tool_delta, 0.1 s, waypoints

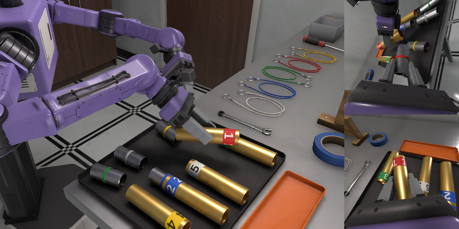R 84 466 611, 74 62 -26, -26 -9 -96, 38. L 33 464 787, 19 44 -88, -59 77 26, 35. Camera 553, 0 56 83, 100 0 0

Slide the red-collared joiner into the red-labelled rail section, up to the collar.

R486497483520509474463 L499500500501499499490
